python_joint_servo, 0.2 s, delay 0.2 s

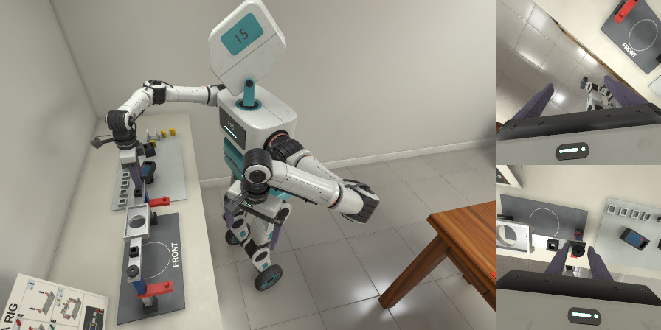R joints 104 10 -88 67 -79 100 -106, 523 -34 274, 0 0 -100, -28 -96 0, 48. L joints 168 79 -135 111 -66 115 -119, 316 415 349, 0 0 -100, 48 -88 0, 128. Torso joints 399. Base. Camera 571 753 989, -42 -61 -67, -85 53 4
right.servo_j([1.816, 0.172, -1.530, 1.167, -1.383, 1.737, -1.845])
right.gripper.move(0.048)
left.servo_j([2.931, 1.376, -2.359, 1.943, -1.152, 2.008, -2.080])
left.gripper.move(0.128)
torso.move(0.399)
base.move(0.000, 0.000, 0.000)

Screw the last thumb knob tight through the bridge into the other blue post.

right.servo_j([1.789, 0.166, -1.485, 1.160, -1.422, 1.768, -2.728])
right.gripper.move(0.024)
